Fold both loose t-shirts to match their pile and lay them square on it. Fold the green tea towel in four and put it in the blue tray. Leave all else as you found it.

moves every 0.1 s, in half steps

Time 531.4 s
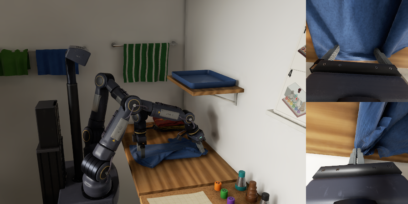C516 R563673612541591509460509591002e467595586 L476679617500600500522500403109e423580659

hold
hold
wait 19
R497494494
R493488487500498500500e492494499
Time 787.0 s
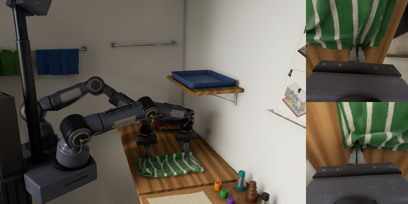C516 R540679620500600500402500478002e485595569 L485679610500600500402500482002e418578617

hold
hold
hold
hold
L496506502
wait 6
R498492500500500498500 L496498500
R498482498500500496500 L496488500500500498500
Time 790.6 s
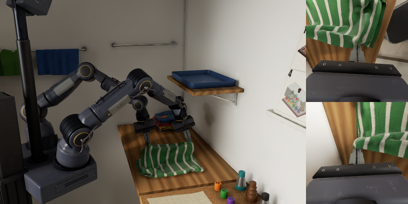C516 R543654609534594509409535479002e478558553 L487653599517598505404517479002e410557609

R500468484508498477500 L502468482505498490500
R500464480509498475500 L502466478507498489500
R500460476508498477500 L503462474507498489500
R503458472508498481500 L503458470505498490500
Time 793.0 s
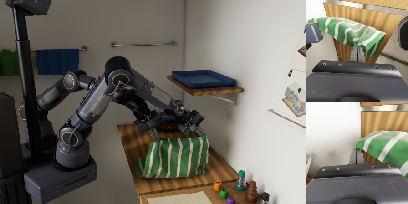C516 R553625561563567539432572484002e463540503 L498625551538586533413546480002e406560566

R498498500
hold
hold
hold
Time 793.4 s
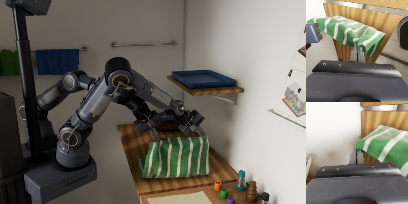C516 R554625561563567539432572485002e463541502 L498625551538587533413545480002e406561566

hold
hold
hold
hold
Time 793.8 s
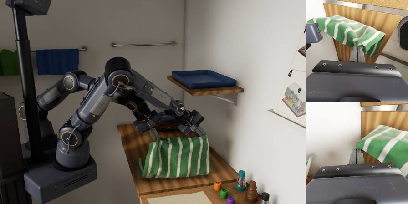C516 R554625561563567539432572485002e463541502 L498625551538586533413545480002e406561566

hold
hold
hold
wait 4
R493500509 L495500510
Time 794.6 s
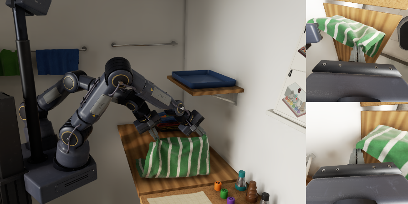C516 R554625561563567539432572485002e463541502 L498625551538586533413545480002e406561566

R490502519498502500500 L490500519498502500500
R487502533 L487502531
R484502541496504500500 L484504539496502500500
R484506541496504498500 L484508541496502502500
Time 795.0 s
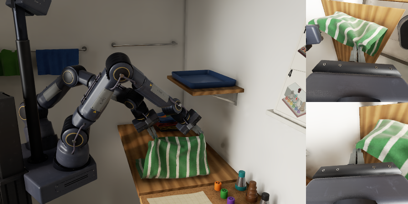C516 R551627569563568536432572485002e462538512 L496626558538587531413545480002e404555570

R483508545496504498500 L484508543496502502500
R483510545496504500500 L484512543494502501500
R486510543496504502500 L486512543494502501500
R488514543494504503500 L488516543494502503500
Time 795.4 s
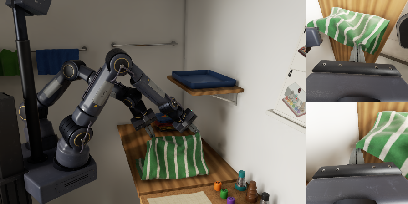C516 R548629578564570533431571484002e460535530 L493629567537589526412543480002e403550578

R490518543494506503500 L488518543493502505500
R488522543493506505500 L488522543491502505500
R488522543493504505500 L488524543491504505500
R488526539493504505500 L488526539491504505500
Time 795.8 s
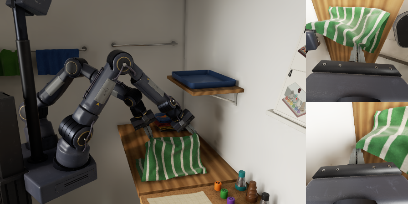C516 R546635587562574527428567483002e460536543 L491635577534592520410537480002e403548586

R488528539493504505500 L488526537491502505500
R488528537493504507500 L488528537493502505500
R488528537493504511500 L490530539493502507500
R488530535493504513500e534526503 L488532537493502509500
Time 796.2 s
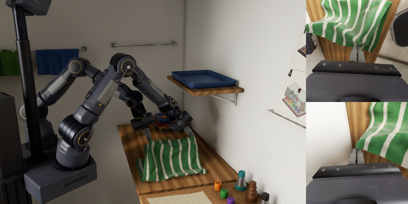C516 R545640595558578522423562482002e462541551 L489640584530594515408533479002e405549594

R488532535494502516500e538530500 L490532535493502509500
R491534533494502518500 L491534533495500512500
R491536533494502518500 L489536533495500512500
R489538531492502517500 L489538531493500511500
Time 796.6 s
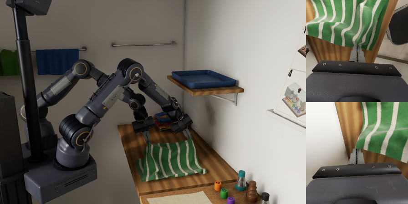C516 R543649603547587516415550481002e469547552 L488649592521597510405523478002e408553601

R489538531492500517500 L491538531493502509500
R491538529492500517500 L491540529495502510500
R491540525494502520500 L491542525495500510500
R492540523494502521500 L492540523495500510500
